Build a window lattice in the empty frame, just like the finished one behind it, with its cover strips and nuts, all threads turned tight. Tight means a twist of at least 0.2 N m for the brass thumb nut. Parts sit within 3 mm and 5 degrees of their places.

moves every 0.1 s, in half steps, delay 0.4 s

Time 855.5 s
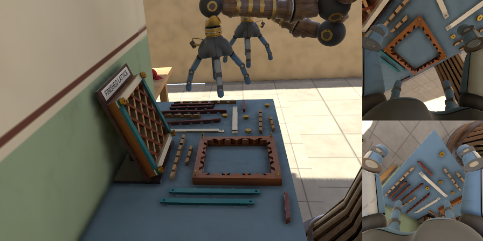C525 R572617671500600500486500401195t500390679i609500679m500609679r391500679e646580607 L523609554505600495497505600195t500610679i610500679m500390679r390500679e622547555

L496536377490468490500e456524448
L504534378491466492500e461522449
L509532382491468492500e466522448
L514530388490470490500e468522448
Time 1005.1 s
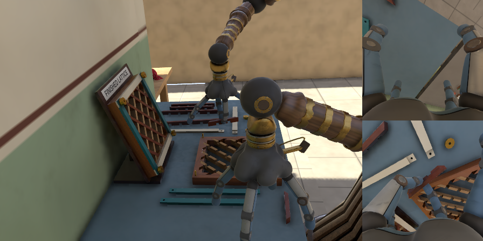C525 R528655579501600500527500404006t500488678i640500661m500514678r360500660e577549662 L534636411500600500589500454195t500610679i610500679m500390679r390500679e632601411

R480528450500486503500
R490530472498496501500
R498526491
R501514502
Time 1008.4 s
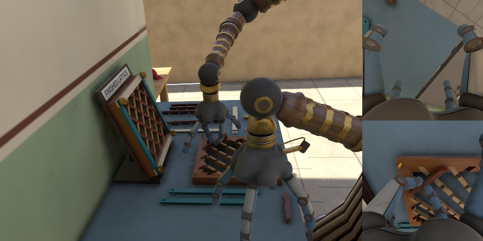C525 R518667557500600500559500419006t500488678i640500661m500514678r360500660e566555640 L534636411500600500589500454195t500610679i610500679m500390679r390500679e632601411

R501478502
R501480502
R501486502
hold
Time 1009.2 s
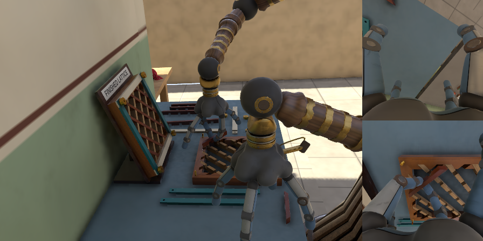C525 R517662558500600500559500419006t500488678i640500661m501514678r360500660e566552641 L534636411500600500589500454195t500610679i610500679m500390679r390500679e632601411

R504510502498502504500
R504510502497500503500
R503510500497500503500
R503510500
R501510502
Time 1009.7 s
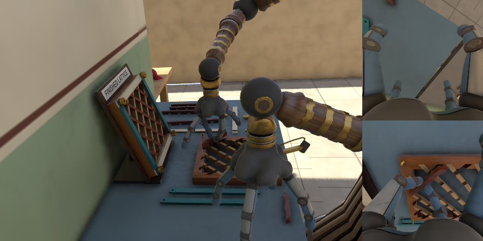C525 R518663558498600499558500419006t500488678i640500661m501514678r360500660e566553642 L534636411500600500589500454195t500610679i610500679m500390679r390500679e632601411

R501510502
R503510503
R503510503
R501510502
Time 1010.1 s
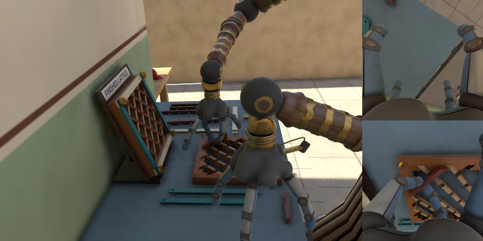C525 R518666557497600498558500419006t500488678i640500661m501514678r360500660e567555642 L534636411500600500589500454195t500610679i610500679m500390679r390500679e632601411

R501510502e497500493
R503510503
R501510502
hold
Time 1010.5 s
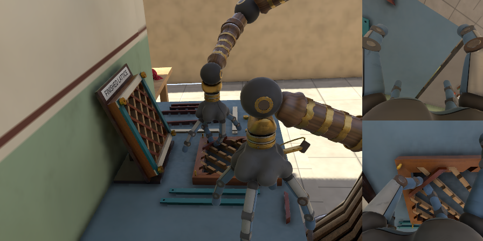C525 R518668557498600498558500419006t500488678i640500661m501514678r360500660e568556642 L534636411500600500589500454195t500610679i610500679m500390679r390500679e632601411

hold
hold
Rt500507496m500489494
R503500503t500501500m500499500
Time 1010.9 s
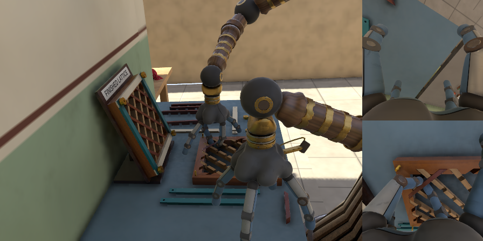C525 R518670557498600498558500419006t500488678i640500661m501514678r360500660e568557641 L534636411500600500589500454195t500610679i610500679m500390679r390500679e632601411

Rt500499500m500501500
Rt500498500m500501500
Rt500498499m500501499
Rt500497499m500502499
Rt500497500m500503499
hold
Rt500498501i502500499r498500499
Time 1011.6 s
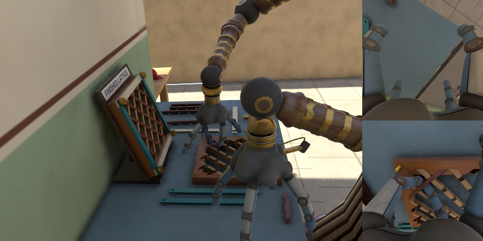C525 R518670558497600498558500419011t500486678i640500661m500517678r360500660e568557641 L534636411500600500589500454195t500610679i610500679m500390679r390500679e632601411

Rt500497501i504500498m500501501r498500500
Ri504500498r499500501
Rr499500500
R503496500t500499500i501500499r497500498
R503492500
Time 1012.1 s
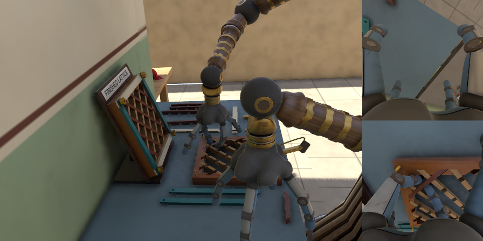C525 R518670558497600498558500419018t500482678i643500659m500519678r358500660e568557641 L534636411500600500589500454195t500610679i610500679m500390679r390500679e632601411

R503482503
R503466503i501500500
R507454515500502500500
R517448543500506500500
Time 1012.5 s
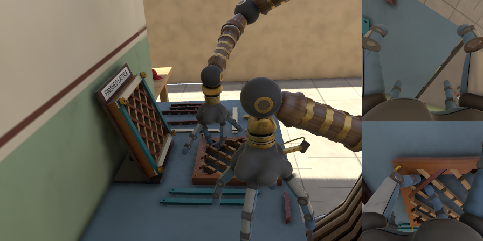C525 R518670557497600498558500419020t500480679i645500658m500520678r354500658e568556641 L534636411500600500589500454195t500610679i610500679m500390679r390500679e632601411

R526454569500512500500e524470568
R529474587500520497500e536478573
R523490598500524497500e544490570
R507498600500526497500e543494563
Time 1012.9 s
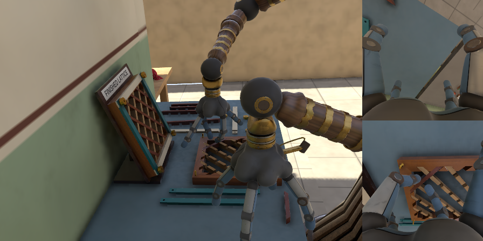C525 R519660562497600498556500417020t500480679i646500657m500520678r354500658e569552648 L534636411500600500589500454195t500610679i610500679m500390679r390500679e632601411

R484500598500528497500e536496548
R465500593502528499500e526496533
R450500587502526499500e515496519
R439500580502526499500e505498506
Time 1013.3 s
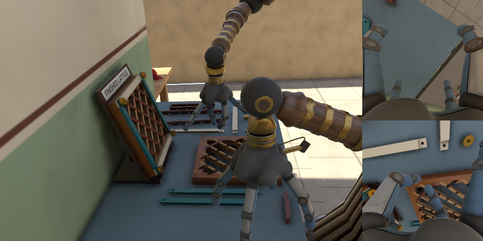C525 R523657582497600499541500409020t500480679i646500658m500520678r354500658e578548664 L534636412500600500589500454195t500610679i610500679m500390679r390500679e632601411

R431498574502528499500e497500497
R430498572502528499500e488498489
R430502570500526500500
R431508567500524500500
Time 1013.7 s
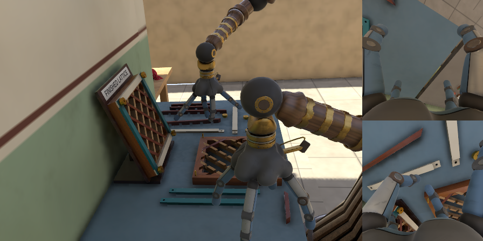C525 R512657602499600499521500402020t500480679i646500658m500520678r354500658e583548669 L534635411500600500589500454195t500610679i610500679m500390679r390500679e632601411

R439522558501518502500
R457538542501512502500
R476542525501506502500
R490534510e491514479
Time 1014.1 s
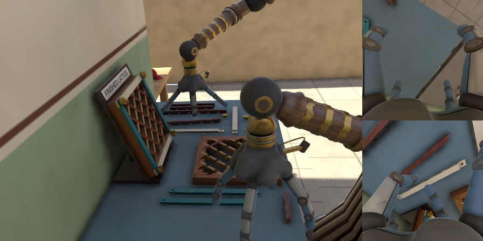C525 R497658617501600499501499400020t500480679i646500658m500520678r354500658e580549666 L534635412500600500589500454195t500610679i610500679m500390679r390500679e632601411

R500522503
R503510503
R503502500
hold
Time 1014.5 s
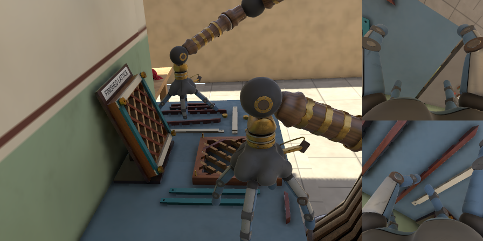C525 R490666624501600499495499400020t500480679i646500658m500520678r354500658e578553660 L534636412500600500589500454195t500610679i610500679m500390679r390500679e632601411

hold
hold
hold
R502498499
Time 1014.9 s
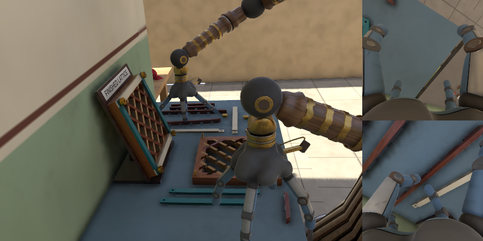C525 R490667624500600500495500400020t500480679i646500658m500520678r354500658e578554660 L534636412500600500589500454195t500610679i610500679m500390679r390500679e632601411

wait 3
R503514500t500504500m500496500
R503526500
R502524499t500505500m500496500
R502512499t500505500m500496500
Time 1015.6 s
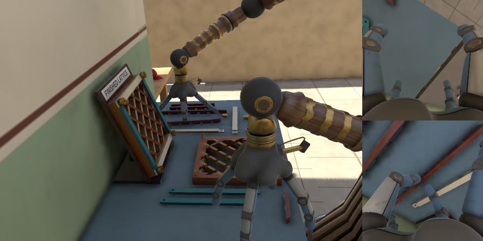C525 R490667624500600500495500400020t500480679i646500658m500520678r354500658e578554660 L534636411500600500589500454195t500610679i610500679m500390679r390500679e632601411

R503504500t500504500m500496500
Rt500499500m500495500
Rt500504497i499500501m500493496r501500501
Rt500511494i495500504m500486491r505500504
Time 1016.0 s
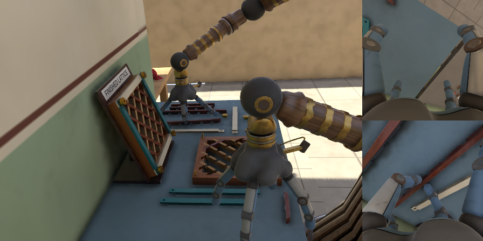C525 R489672624500600500495500400012t500485679i646500658m500516679r354500658e577556658 L534636411500600500589500454195t500610679i610500679m500390679r390500679e632601411

Rt500514492i503500497m500485489r497500497
Ri503500497r497500497
Rt500511493i503500497m499484490r497500497
Ri503500497r497500497
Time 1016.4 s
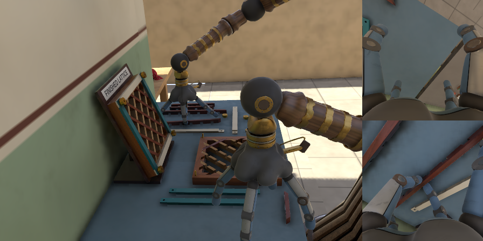C525 R490672624500600500495500400008t500485679i645500658m500513679r355500658e578557658 L534635411500600500589500454195t500610679i610500679m500390679r390500679e632601411

hold
hold
hold
hold
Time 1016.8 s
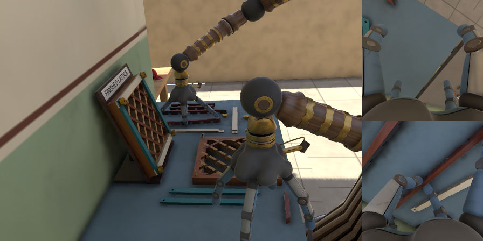C525 R490672624500600500495500400006t500487678i646500657m500513678r353500657e578557658 L534636411500600500589500454195t500610679i610500679m500390679r390500679e632601411

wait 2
R503496500
R503492500
R501484502
R503476500
R504464499
R508452494e498472517
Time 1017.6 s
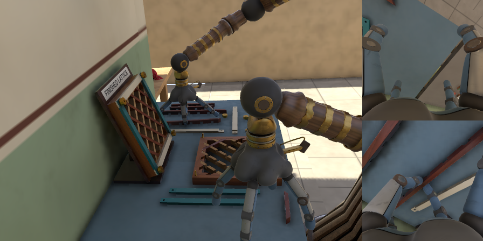C525 R490672624500600500495500400007t500487678i649500655m500513678r351500655e578556658 L534636411500600500589500454195t500610679i610500679m500390679r390500679e632601411

R524444478e503466526
R544444459e508470529
R560462441e512482524
R570480430e510494515
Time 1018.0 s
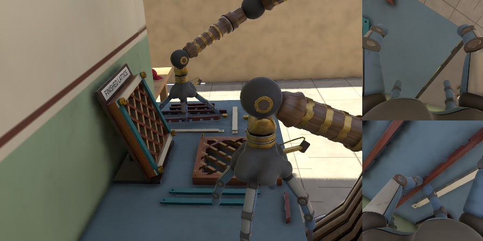C525 R490665623500600500495500400007t500487678i649500655m500513678r351500655e578552662 L534636412500600500589500454195t500610679i610500679m500390679r390500679e632601411

R574494427
R574498427
R573500425
R573500425499496498500e495508491
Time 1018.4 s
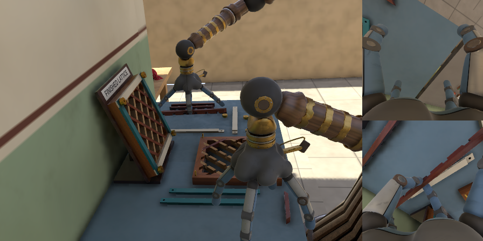C525 R500656613499600500495500400007t500487678i649500655m500513678r351500655e581547668 L534635412500600500589500454195t500610679i610500679m500390679r390500679e632601411

R572500424500488497500
R566498423499480498500
R562500421499474498500
R557500421500470500500
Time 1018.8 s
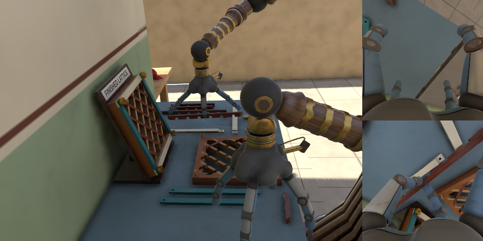C525 R516655596499600500495500400007t500487678i649500655m500513678r351500655e582549668 L534635411500600500589500454195t500610679i610500679m500390679r390500679e632601411

R550500418500470500500e467502457
R544500415499470498500e463500448
R536498411499470498500e462506441
R528498408499472498500e460508432
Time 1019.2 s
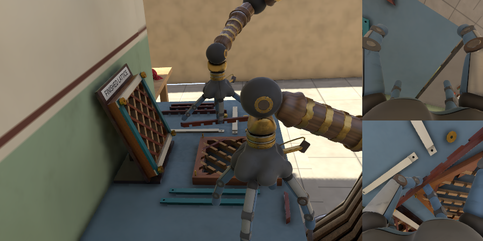C525 R530655579500600500512500401007t500487678i649500655m500513678r351500655e579551663 L534635411500600500589500454195t500610679i610500679m500390679r390500679e632601411

R517498406499472498500e458504426
R510500407500470500500e460502419
R507502407498472501500e465506415
R504506409498476501500e472510417
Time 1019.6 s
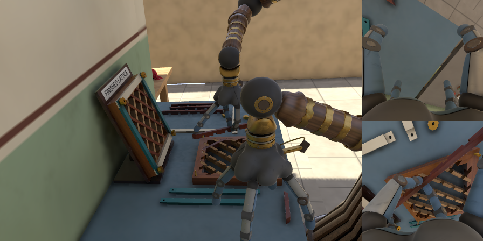C525 R539655559500600500534500406007t500487678i649500655m500513678r351500655e570552650 L534636411500600500589500454195t500610679i610500679m500390679r390500679e632601411

R505520427498482501500e480514428
R504530445498490501500
R504530471
R502524490
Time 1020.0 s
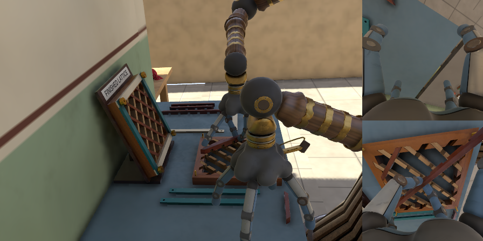C525 R540656538501600500554500416006t500487678i649500655m500513678r351500655e562553631 L534636411500600500589500454195t500610679i610500679m500390679r390500679e632601411

hold
hold
R501500502
hold
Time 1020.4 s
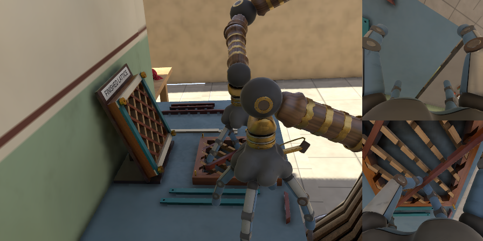C525 R540662527500600501559500419006t500487678i649500655m500513678r351500655e561557623 L534636411500600500589500454195t500610679i610500679m500390679r390500679e632601411

hold
R503500503500498500500
R503504503
R501508502
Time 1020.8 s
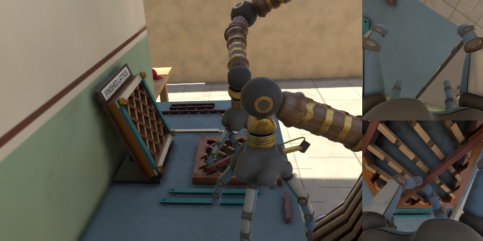C525 R540663527500600500559500419006t500487678i649500655m500513678r351500655e561557623 L534636411500600500589500454195t500610679i610500679m500390679r390500679e632601411

R501510502
R501510502
R501510502
R501510502
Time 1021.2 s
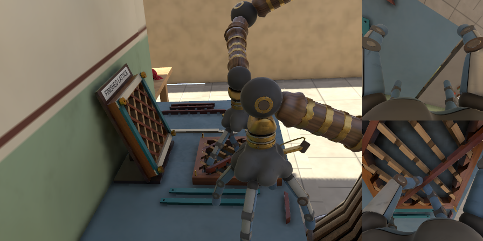C525 R540664527500600500560500420006t500487678i649500655m500513678r351500655e561557622 L534636411500600500589500454195t500610679i610500679m500390679r390500679e632601411

R504510502
R504510502
R501510502
R501510502
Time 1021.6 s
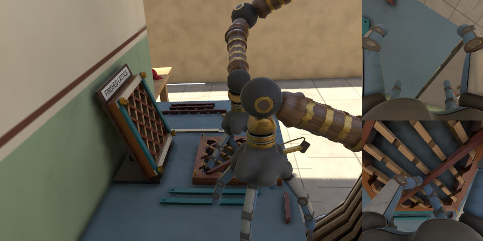C525 R540667527500600500560500420006t500487678i649500655m500513678r351500655e562559622 L534636411500600500589500454195t500610679i610500679m500390679r390500679e632601411

R501508502
R501504502
hold
hold
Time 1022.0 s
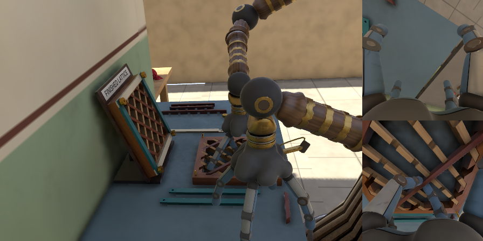C525 R540669527500600500560500420007t500487678i649500655m500513678r351500655e562560621 L534636411500600500589500454195t500610679i610500679m500390679r390500679e632601411

Rt500505497m500492496
R503502500t500499500m500499500
Rm500501500
Rt500499500m500502500
Rt500499500m500502500
Rt500498500m500503500
Rt500497500
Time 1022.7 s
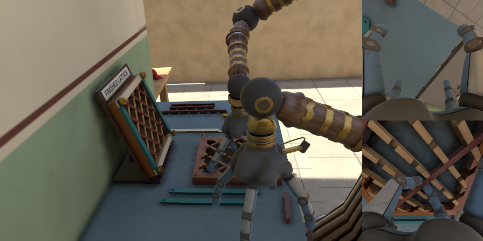C525 R540670527500600500560500420009t500486678i649500655m500514678r351500655e562561621 L534636411500600500589500454195t500610679i610500679m500390679r390500679e632601411

Rt500497500i500500501m500502500r500500501
Rt500497500i498500502m500502500r502500502
hold
Rm500502501
Rt500499501
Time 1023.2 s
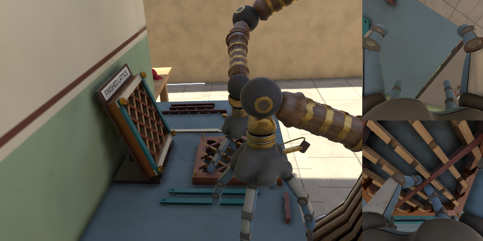C525 R540671527500600500560500420015t500483678i649500654m500517678r351500654e562561621 L534636411500600500589500454195t500610679i610500679m500390679r390500679e632601411

R501498502
hold
R501494502
R501492502
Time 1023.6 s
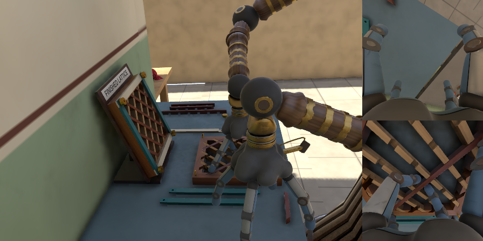C525 R540671527500600500560500420020t500480679i644500659m500520679r356500659e562561621 L534636411500600500589500454195t500610679i610500679m500390679r390500679e632601411

R503482503
R502464506e492478509
R495450522500502500500e492468525
R486448550500504500500e498466548
R478458575500506500500e509470568
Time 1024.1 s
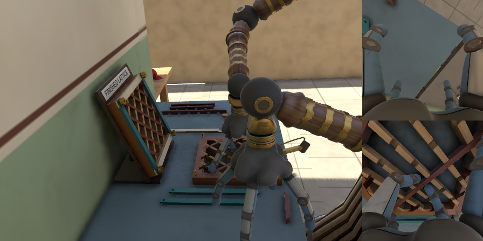C525 R540669527500600500560500420021t500480679i644500660m500520679r356500659e562560622 L534636411500600500589500454195t500610679i610500679m500390679r390500679e632601411

R474476591500512500500e518478576
R470490599500516500500e526488577
R470498602499520498500e529490574
R468498603500522500500
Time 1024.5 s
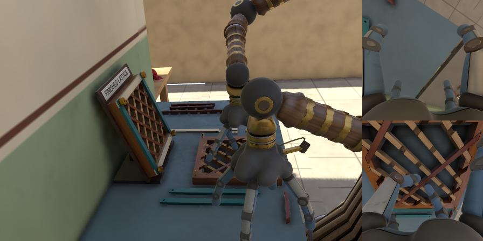C525 R538659534500600500558500419021t500480679i644500660m500520679r356500659e562553632 L534636411500600500589500454195t500610679i610500679m500390679r390500679e632601411

R470498602502520499500
R470500602502520499500
R470500602500520500500e533488556
R470500602500520500500
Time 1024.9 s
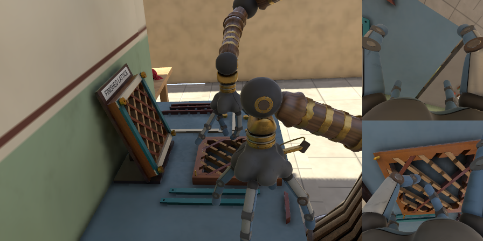C525 R531657556500600499547500412021t500480679i644500660m500520679r356500659e569550649 L534636411500600500589500454195t500610679i610500679m500390679r390500679e632601411

R470500602501522502500
R468500601501522502500
R468498601500520500500e527488537
R468498603500520500500
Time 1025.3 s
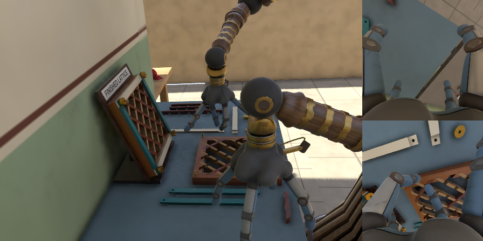C525 R524657579500600499533499405021t500480679i644500660m500520679r356500659e577548662 L534636411500600500589500454195t500610679i610500679m500390679r390500679e632601411

R470498602500520500500
R470500599500520500500
R470500599501522502500e519494520
R470500602503522500500e517492517
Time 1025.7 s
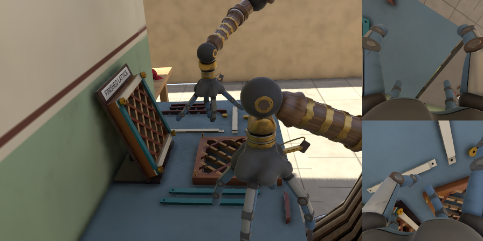C525 R516657601500600499517499401021t500480679i644500660m500520679r356500659e584546672 L534635411500600500589500454195t500610679i610500679m500390679r390500679e632601411

R468498601501520502500e514496514
R470502599501518502500e512502511
R471508598500516500500e505506503
R476522584500512500500e501514494
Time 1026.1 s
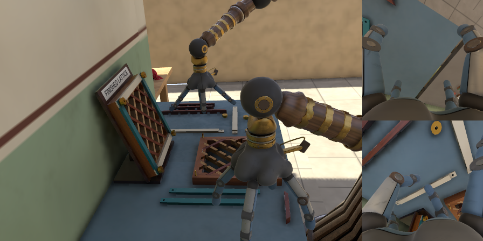C525 R509657624500600500500500400021t500480679i644500660m500520679r356500659e590545677 L534635412500600500589500454195t500610679i610500679m500390679r390500679e632601411

R481536562501506502500
R491542536
R497534515
R500522503
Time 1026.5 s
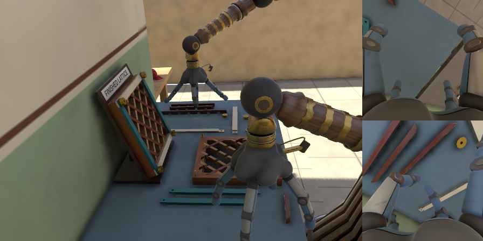C525 R502658646501600499487499401021t500480679i644500660m500520679r356500659e592547678 L534635412500600500589500454195t500610679i610500679m500390679r390500679e632601411

R502508499
hold
hold
hold
